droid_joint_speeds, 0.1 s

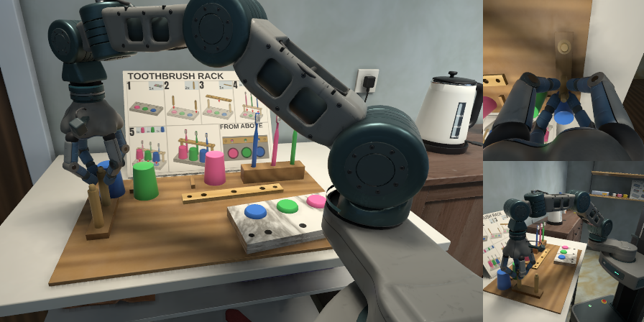R joints 40 -57 49 54 0 77 9, 673 40 855, 0 0 -100, 99 13 0, 23, tips 0 -21 156, 21 0 155, 0 20 155, -21 0 155. Torso joints 487. Base. Camera 87 300 1147, 58 -71 -40, -77 -64 3

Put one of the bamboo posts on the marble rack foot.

[-0.04, 0.07, 0.03, -0.05, 0.00, 0.02, -0.02, 0.86, 0.000, 0.000, 0.000, 0.000, 0.000, 0.000, 0.000, 0.000, 0.000, 0.000, 0.000, 0.000, 0.000, 0.000, 0.000, 0.00]
